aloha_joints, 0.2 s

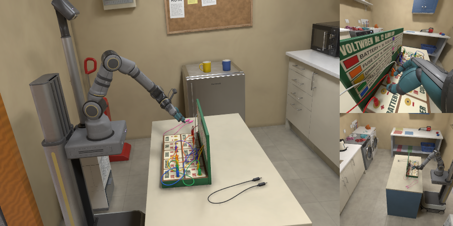R joints 5 21 26 122 95 -58 6, 512 -1 148, 66 -3 -75, -3 -100 2, 16, tips 13 19 105, 13 60 105, 5 37 62. Torso joints 544. Base. Camera 456 -1411 756, -1 93 -37, 100 -3 -9
[0.091, 0.373, 0.451, 2.123, 1.666, -1.009, 0.110, 0.20, 0.013, 0.019, 0.105, 0.013, 0.060, 0.105, 0.005, 0.037, 0.062, 0.544, 0.000, 0.000, 0.000]

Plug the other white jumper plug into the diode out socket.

[0.094, 0.371, 0.449, 2.125, 1.664, -1.005, 0.111, 0.20, 0.012, 0.019, 0.105, 0.013, 0.059, 0.105, 0.005, 0.037, 0.061, 0.544, 0.011, 0.039, -0.005]
